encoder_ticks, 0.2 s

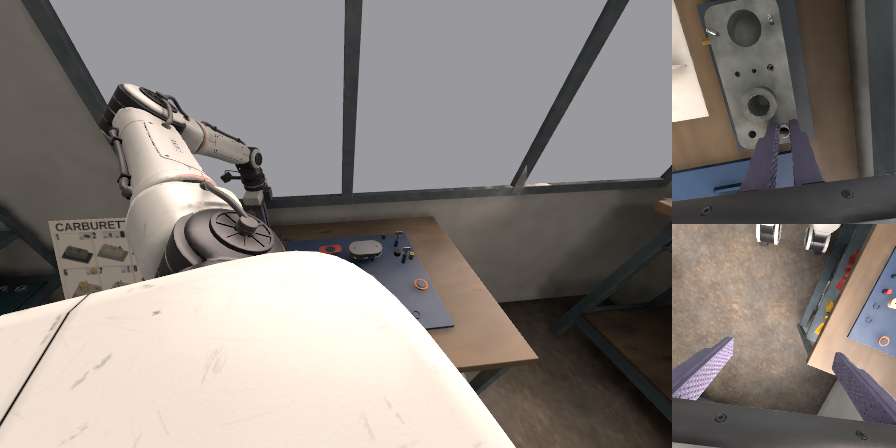R joints 132 5 -104 69 132 -97 61, 441 5 423, 0 0 -100, 0 100 0, 128. L joints 54 116 -101 71 123 -57 -73, 78 753 81, 0 0 -100, 29 96 0, 15. Torso joints 385. Base. Head 70 38. Camera 100 81 586, 27 74 -61, 94 -34 0
3549,2102,860,2829,3553,947,2743,128,2668,3368,900,2858,3445,1403,1214,15,385,0,0,2048,2843,2480

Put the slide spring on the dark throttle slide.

3549,2102,860,2829,3553,947,2743,128,2669,3365,900,2851,3448,1396,1211,21,385,0,0,2048,2842,2480
